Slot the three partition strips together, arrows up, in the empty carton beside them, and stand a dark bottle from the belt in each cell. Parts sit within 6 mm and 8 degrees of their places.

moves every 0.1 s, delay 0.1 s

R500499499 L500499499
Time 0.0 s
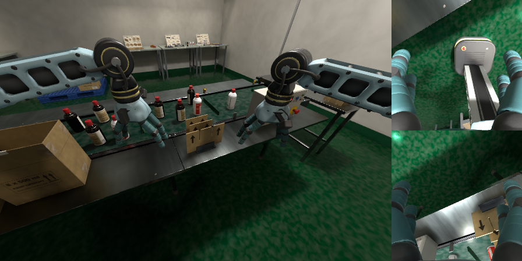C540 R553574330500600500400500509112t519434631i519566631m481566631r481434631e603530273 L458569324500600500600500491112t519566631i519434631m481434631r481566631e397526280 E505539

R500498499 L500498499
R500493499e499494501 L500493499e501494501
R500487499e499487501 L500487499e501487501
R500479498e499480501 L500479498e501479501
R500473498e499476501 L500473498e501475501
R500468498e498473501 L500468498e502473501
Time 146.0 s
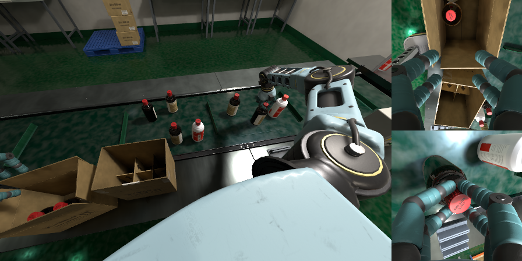C557 R605643393535594506592465516001t519492632i519509632m481514632r481489632e588557321 L384585267500600500463500593044t519530631i519470631m481470631r481530631e380540191 E470556

Rr500507499
Rt500505497i500489496m500490497r500509496
Rt500510494i500482491m500483493r500515492
Rt500513492i500477487m500478489r500520488
Rt500511494i500480489m500483491r500518490
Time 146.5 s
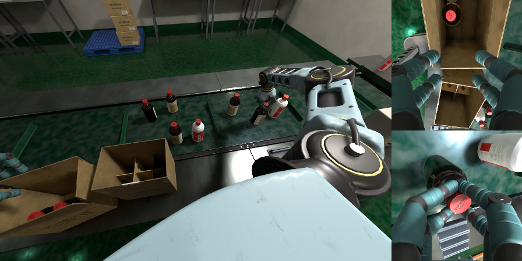C557 R605643393535594506592465516000t519495631i519508632m481510631r481492631e588557321 L384585267500600500463500593044t519530631i519470631m481470631r481530631e380540191 E470556

Rt499508496i500484492m500488494r500513493
hold
Rr500513494
hold
R499498499
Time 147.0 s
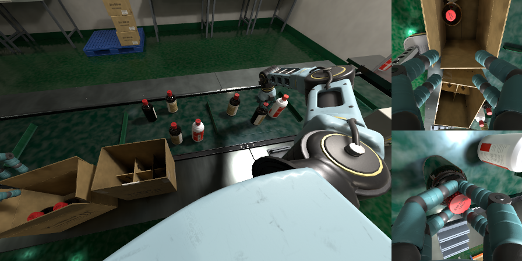C557 R605643393534594506592465516000t519495630i519507632m481509630r481492631e588557321 L384585267499600500463500593044t519530631i519470631m481470631r481530631e380540191 E470556

hold
hold
R499496498
R500492498
R500483498
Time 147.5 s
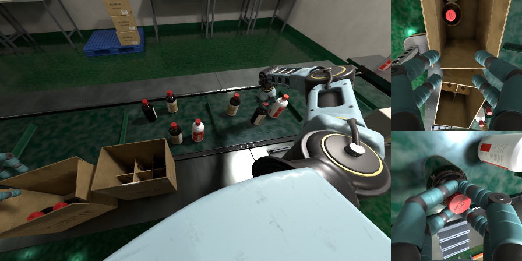C557 R605643393534594506592465516000t519495630i519507632m481509630r481492631e588557321 L384585267499600500463500593044t519530631i519470631m481470631r481530631e380540191 E470556

R499473498t499510496i500482491m500487494r500515493
R498458498500501501500t499511495i500480490m500485493r500517491
R498443498t499512494i500480489m500483492r500519490e513481490 Le500499502
R499430498500502500500
R499422498
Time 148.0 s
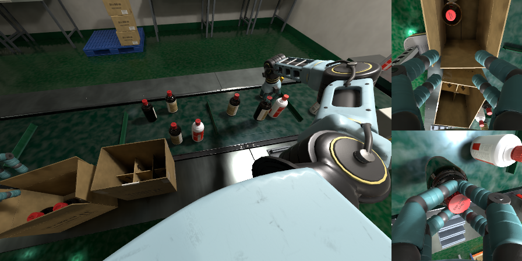C557 R604624393534594506593466515000t519495631i519506632m481508630r481492631e594550316 L384585267499600500463500593044t519530631i519470631m481470631r481530631e380540191 E470556

R496419496500502499500
R492419493499502500500
R484421489499503500500
R477424484499503499500
R469427480499503499500
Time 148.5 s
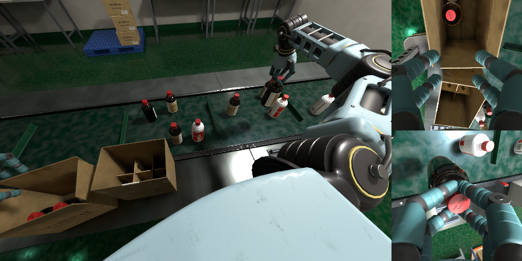C557 R600591390533594505593466512000t519495631i519506632m481507630r481492631e598545312 L384585267499600500463500593044t519530631i519470631m481470631r481530631e380540191 E470556

R462431476499503499500
R455439476499503500500
R447449477499503500500e487479509
R439463480e483473510
R433474483499503500500e479471511
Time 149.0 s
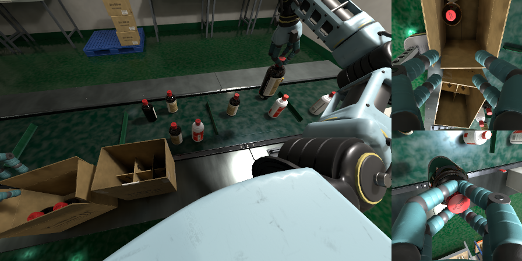C557 R581567382534594504594466508000t519495631i519506632m481507630r481492631e595539314 L384585267499600500463500593044t519530631i519470631m481470631r481530631e380540191 E470556

R427485485e473472515
R423492486499503500500e467475518
R421497485499503500500e462477519
R421498483499505501500
R422498479499506501500
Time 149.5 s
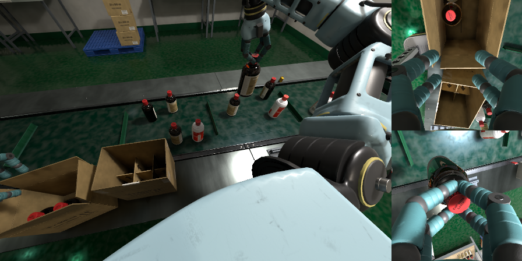C557 R552564377535594503594465505000t519495631i519506632m481507630r481492631e586530319 L384586267499600500463500593044t519530631i519470631m481470631r481530631e380540191 E470556

R423498475500508501500e455479513
R425498471500510501500e453479510
R426498467500512501500e451480507
R427498464499513501500e449481504
R428498463499514502500e447483502
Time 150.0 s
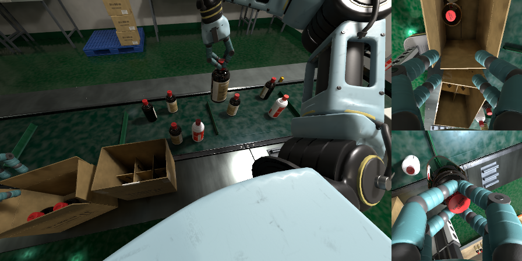C557 R517564364535594497593465490000t519495631i519506632m481507630r481492631e563520325 L384585267499600500463500593044t519530631i519470631m481470631r481530631e380540191 E470556

R430498461499516502500e448487500
R433498457500518501500e449492498
R435499453500520501500e451495496
R438499449500522501500e453496494
R440499447499524501500e455498492
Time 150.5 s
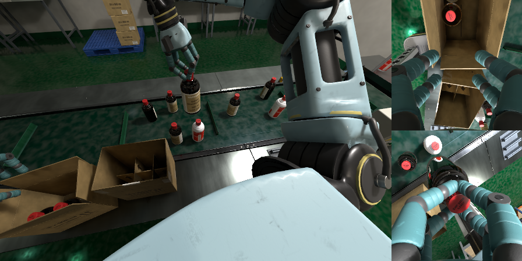C557 R491564348532594490589466469000t519495631i519506632m481507630r481492631e546516324 L384586267500600500463500593044t519530631i519470631m481470631r481530631e381540191 E470556

R442498445499525501500e457498489
R444498443499527501500e460498487
R447498441499528501500e463497485
R451498438499531501500e469496485
R455498436499534501500e474494484
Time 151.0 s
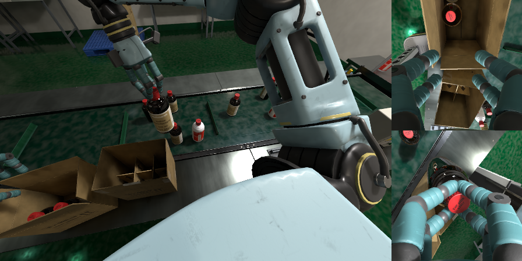C557 R464564322525594478567467434000t519495631i519506632m481507630r481492631e526514318 L384586267500600500463500593044t519530631i519470631m481470631r481530631e381540191 E470556

R459498434499536501500e479492483
R461498434499536501500e482494485
R466498439499533501500
R472498448499528501500
R480498461499521501500
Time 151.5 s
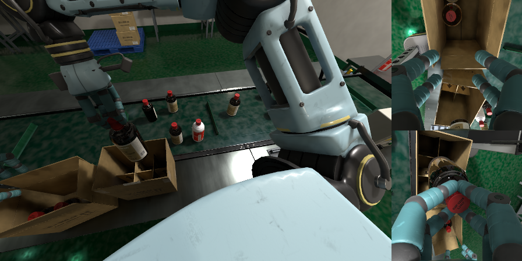C557 R448564298512595471531468411000t519495631i519506632m481507630r481492631e519511313 L384586267500600500463500593044t519530631i519470631m481470631r481530631e381540191 E470556

R487498474499515501500
R493498486
R498498493499504501500
hold
hold
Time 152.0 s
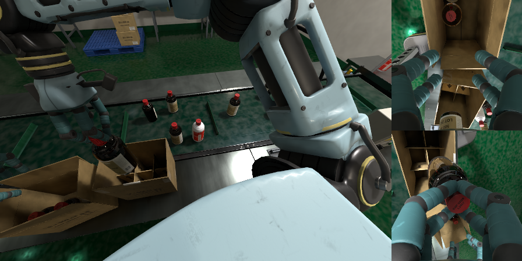C557 R443565289506595469516468407000t519495631i519506632m481507630r481492631e517509309 L384586267500600500463500593044t519530631i519470631m481470631r481530631e381540191 E470556

hold
hold
hold
R503498500
R504499500
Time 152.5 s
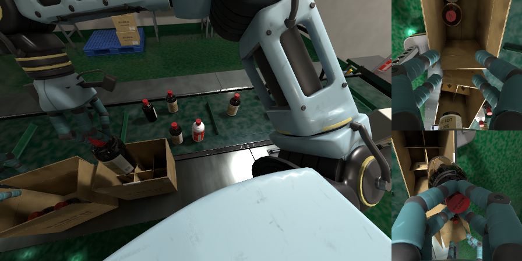C557 R443565289506595468516468407000t519495631i519506632m481507630r481492631e517509309 L384586267500600500463500593044t519530631i519470631m481470631r481530631e381540191 E470556

R504499500
hold
hold
R502499499
R503504499m500486492
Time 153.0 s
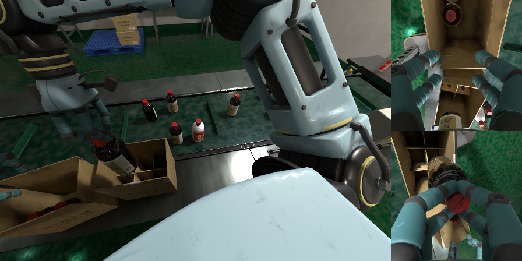C557 R443565289506595468516468407000t519495631i519506632m481507630r481492631e517509310 L384586267500600500463500593044t519530631i519470631m481470631r481530631e381540191 E470556

R503512499t499511495i500481490m500486493r500517492
R504526498m500487493
R505538497i500482491r500516492
R505547495m500487494
R505550493t499510495
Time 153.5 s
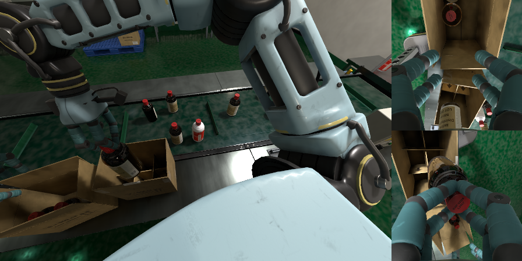C557 R444578288506595468516468407000t519495631i519507632m481507630r481492631e517513312 L384586267500600500463500593044t519530631i519470631m481470631r481530631e381540191 E470556

R504551491m500488494
R504548491500500501500r500515492
R504541493i500482491
R503535496
R503530498
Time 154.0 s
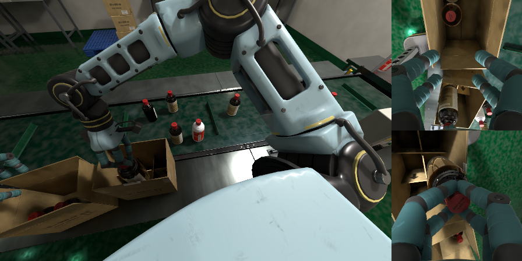C557 R445597285506595468516468407000t519495631i519507632m481508630r481492631e514518315 L384586267500600500463500593044t519530631i519470631m481470631r481530631e381540191 E470556

R502530499
R502536499
R502544499
R502551499e485526500
R502555499e484530499
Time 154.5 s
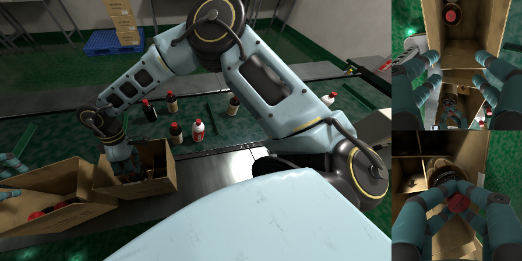C557 R445616285506595468516467407000t519495631i519507632m481508630r481492631e509528316 L384586267500600500463500593044t519530631i519470631m481470631r481530631e381540191 E470556

R502555500e485532499
R502551500e487532499
R503540499e490530500
R503529499e495527502
R502517499
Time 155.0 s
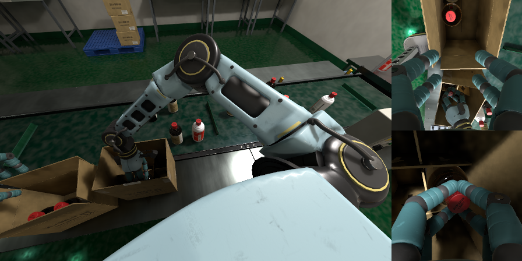C557 R445637284506595468516467407000t519495631i519507632m481508630r481492631e504541316 L384586267500600500463500593044t519530631i519470631m481470631r481530631e381540191 E470556

R502509500
R501503500
hold
hold
hold
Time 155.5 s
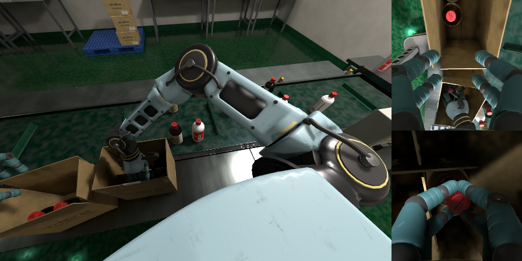C557 R445640285505595468516468407000t519495631i519507632m481508630r481493631e504544316 L384586268500600500463500593044t519530631i519470631m481470631r481530631e381540192 E470556

R502501500i500483491r500515493
Rt499503497i500490494m500494496r500508495
Rt499492500i500504498m500505500r500495499
Rt499484501i500514500m500513501r500486501
Rt500483501i500516500m500514501r500485501
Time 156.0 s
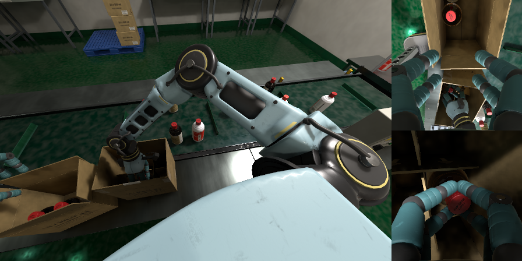C557 R445640285505595468516468407005t519489630i519510631m481512630r481489630e504544316 L384586268500600500463500593044t519530631i519470631m481470631r481530631e381540192 E470556

Rt500487501i500516500m500513501r500487501
Rt500495500i500511499m500509500r500494500
Rt500499500i500503500m500504500r500499500
Ri500499500m500499500
Ri500497500m500497500
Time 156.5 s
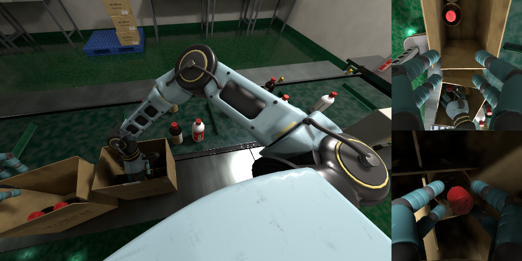C557 R445640285505595468516468407032t519477631i519525631m481525631r481477631e504544316 L384585267500600500463500593044t519530631i519470631m481470631r481530631e381540192 E470556

hold
R501499500
hold
R501499501
R501498502
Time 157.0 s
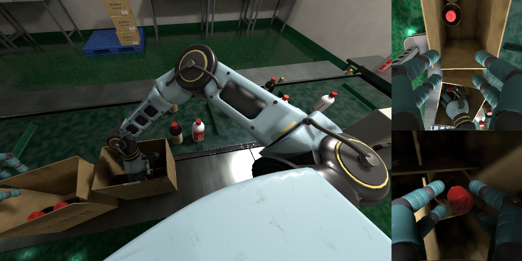C557 R445640285505595468516468407029t519477631i519522631m481522631r481478631e504544316 L384586268500600500463500593044t519530631i519470631m481470631r481530631e381540192 E470556

R501494502
R501489502
R501481503
R501475504
R501476504
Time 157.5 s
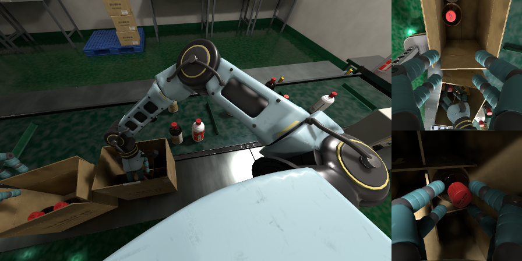C557 R445635286505595468516468407029t519477631i519522631m481522631r481478631e505540317 L384586268500600500463500593044t519530631i519470631m481470631r481530631e381540192 E470556

R501480503
R501488502
hold
hold
hold
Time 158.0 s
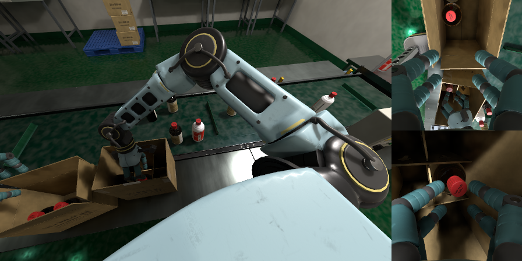C557 R445629287505595468516468407029t519477631i519522631m481522631r481478631e507537317 L384586268500600500463500593044t519530631i519470631m481470631r481530631e381540191 E470556

R501494500t500494500i500506500m500506500r500494500
R501486501t500493500i500508500m500508500r500492500
R501472502m500507500
R501460503t500497500i500504500
R503448505500498500500
R505441509499496500500
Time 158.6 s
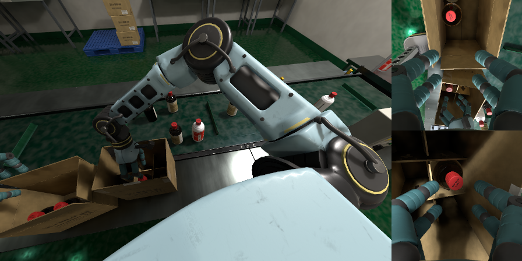C557 R445622288505595468516468407043t519471631i519530631m481529631r481471631e509533318 L384586267500600500463500593044t519530631i519470631m481470631r481530631e381540191 E470556

R514444516499490500500 L501500504499498499500
R524452524499484499500 L501502511498495498500
R538467535500475499500 L500505523497489495500
R549480543500468499500 L499507535495483492500
R557491549500463499500 L498511548494477489500
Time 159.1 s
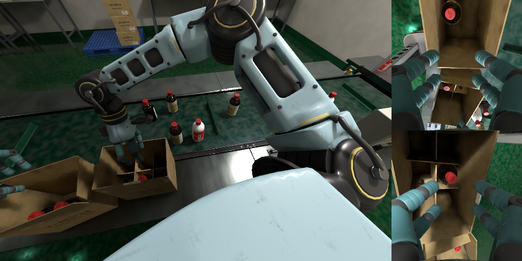C557 R451600296510595469532468411044t519470631i519530631m481530631r481470631e519523321 L384586271503600498458503591044t519530631i519470631m481470631r481530631e380538196 E470556

R561496552499460499500e538500515 L497513558494472486500
R564498553500459498500 L497515563495469484500
R565498553500458498500 L497515564497468484500
R565498552500458498500 L497514557499471485500
R565499552500458498500 L498512549500475488500
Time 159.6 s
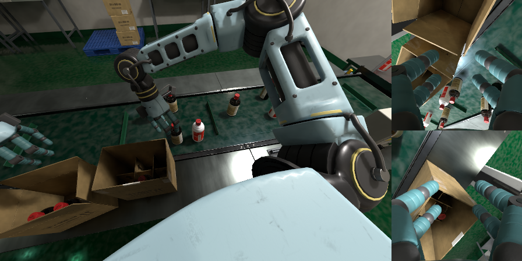C557 R479597321527595481579468448044t519470631i519530631m481530631r481470631e541523327 L383593297529596494426526562044t519530631i519470631m481470631r481530631e383537227 E470556

R566499552501458499500e548502502 L499509536501481491500
R566499552501458499500e550503499 L500506524501487494500
R566499552501458499500e552503495 L500503512502493497500
R565498551501458498500e553508493 L501500504
R565498551501458498500e557518491
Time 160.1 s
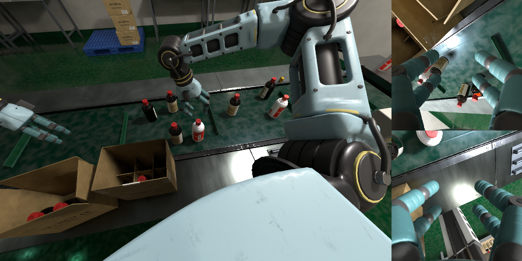C557 R507596344532595501595468504044t519470631i519530631m481530631r481470631e564525326 L382596310540591502418535545044t519530631i519470631m481470631r481530631e386541236 E470556

R565499552501458498500e557525488
R565500553501458499500e558531483
R566500553502458499500e555532478
R566499553502458499500e550534475
R567498552503458498500
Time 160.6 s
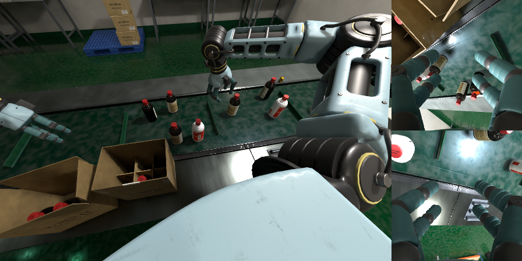C557 R534596368526595520575468558044t519470631i519530631m481530631r481470631e589537319 L382596311540592503418535545044t519530631i519470631m481470631r481530631e386541236 E470556

R566499552502459498500
R564498551502460498500
R558499546502464499500
R550499539503470499500
R537499528502478499500
